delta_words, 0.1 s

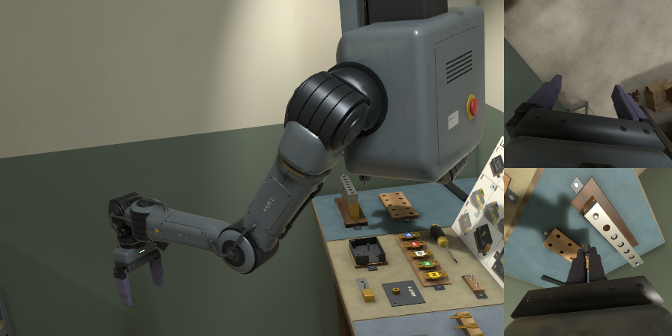R 280 636 1849, 11 98 17, -84 0 54, 10. L -348 683 1333, 0 100 0, -59 0 -81, 94. Camera 777, -4 29 96, 99 12 0

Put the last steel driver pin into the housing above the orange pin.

R left 36 up 1 away 2 ccw 2 close 10 L near 1 tipaway 0
